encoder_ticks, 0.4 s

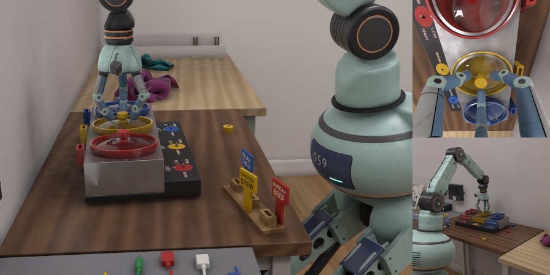R joints 18 25 95 5 49 32, 474 -160 124, 0 0 -100, 60 -80 0, 40, tips 0 -29 146, 24 14 146, -24 14 146. Torso joints 152. Base. Camera 833 955 456, -43 -85 -32, -89 45 0
2257,2334,3129,2105,2607,2410,40,0,-29,146,24,14,146,-24,14,146,152,0,0,2048

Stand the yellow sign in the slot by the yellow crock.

2256,2328,3131,2104,2611,2409,42,0,-29,147,25,14,146,-26,15,146,152,0,0,2048
